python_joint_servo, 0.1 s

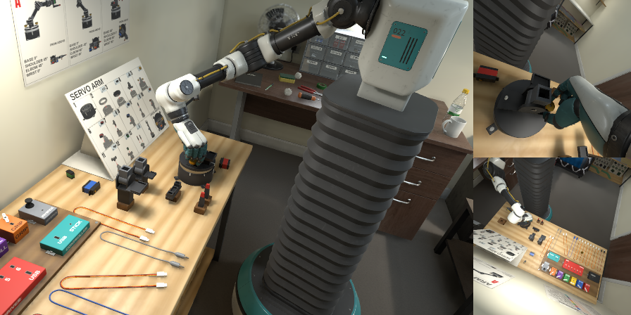R joints -2 50 78 88 -86 -101, 298 -449 96, 0 1 -100, 5 100 1, 16, tips 15 25 125, 16 67 126, 7 45 69, -10 41 62, -21 41 56. Torso joints 450. Base. Camera 1099 76 758, -76 -35 -55, -51 84 17
arm.servo_j([-0.034, 0.869, 1.367, 1.530, -1.502, -1.754])
arm.gripper.move(0.016)
arm.move_thumb(0.015, 0.025, 0.125)
arm.move_index(0.016, 0.067, 0.126)
arm.move_middle(0.007, 0.045, 0.069)
arm.move_ring(-0.010, 0.041, 0.062)
arm.move_little(-0.021, 0.041, 0.056)
torso.move(0.450)
base.move(0.000, 0.000, 0.000)

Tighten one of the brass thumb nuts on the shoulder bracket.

arm.servo_j([-0.035, 0.869, 1.369, 1.530, -1.501, -1.753])
arm.gripper.move(0.009)
arm.move_thumb(-0.001, 0.031, 0.125)
arm.move_index(0.030, 0.062, 0.126)
arm.move_ring(-0.010, 0.041, 0.061)
